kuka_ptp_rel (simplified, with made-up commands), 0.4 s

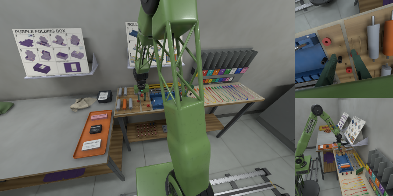R joints -13 26 125 0 29 14, 648 135 60, 0 0 -100, 1 100 0, 42. Torso joints 553. Base. Camera 23 182 627, 74 -11 -66, -15 -99 0

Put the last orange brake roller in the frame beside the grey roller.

PTP_REL {A1 -0.02, A2 0.06, A3 -0.05, A4 -0.02, A5 0.03, A6 0.04}
SET_base({forward 0.9, left 43.3, turn_left 0.01})
